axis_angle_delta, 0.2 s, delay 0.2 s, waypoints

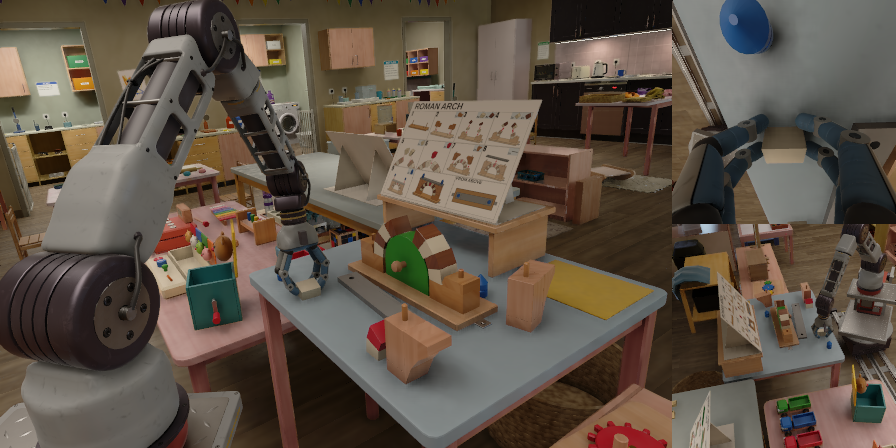R 808 -184 21, -14 -7 -99, 46 -89 0, 28, tips 18 -24 145, 18 21 145, -18 29 146, -18 -29 146. Base. Camera -126 -319 472, 95 5 -31, 2 -100 -9

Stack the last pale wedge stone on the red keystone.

position: -3.5 -2.2 3.2; rotation: 0.35 -0.92 0.16 0.3; gripper: 3.8; thumb: 0.0 -0.3 0.1; index: 0.0 0.6 0.1; middle: 0.0 -0.3 0.0; ring: 0.0 0.3 0.0
base: 0.0 0.0 0.0
